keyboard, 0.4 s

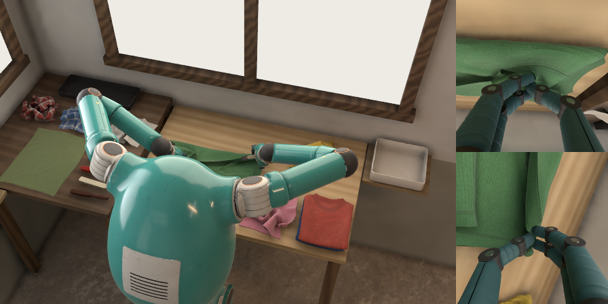R 81 1618 1396, -16 78 60, -20 -62 76, 0, tips 0 -5 142, 12 8 145, -12 7 145. L -235 1606 1386, 15 85 51, -96 -1 29, 0, tips 0 -1 141, 12 -5 146, -12 0 144. Base. Camera 2407, -2 75 66, 100 2 0

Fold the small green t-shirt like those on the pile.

R> s1 L> d1 r3 w2
